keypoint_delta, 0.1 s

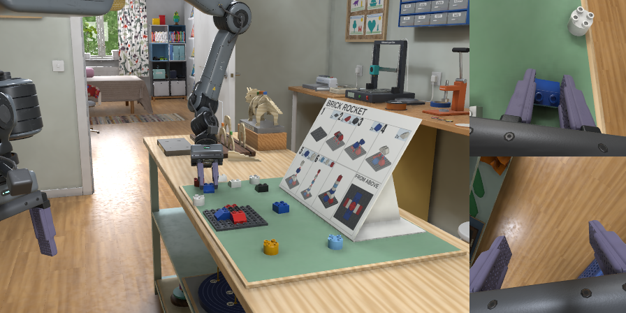R -305 301 614, 12 99 2, -54 8 -84, 94. L -75 401 1327, 9 72 -69, -99 0 -13, 30. Base. Camera 1235, 0 23 97, 100 0 0

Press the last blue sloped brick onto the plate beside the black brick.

L500496500530500504470500496 B500500500
